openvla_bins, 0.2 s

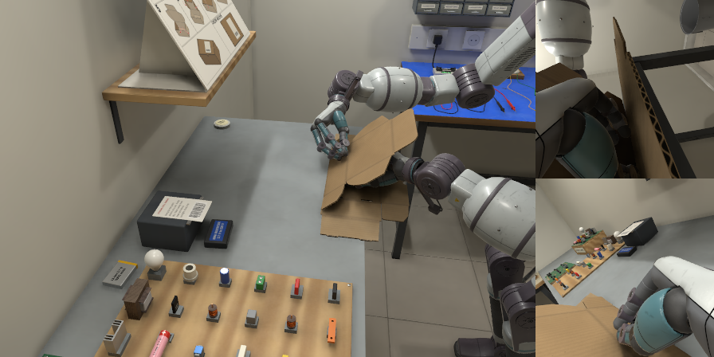R 204 -78 1220, 33 85 -41, -93 22 -30, 0, tips 19 53 152, 30 65 155, 5 66 155. L 234 -12 1197, -87 24 42, -19 64 -74, 41, tips 21 -27 153, 30 -88 154, 6 -88 154. Base. Camera 1467, -1 -84 -55

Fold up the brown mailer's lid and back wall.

128 128 128 127 127 128 0 128 128 128 128 128 128 128 128 128 128 128 128 128 128 128 86 128 128 128 128 128 128 128 128 128 128 128 128
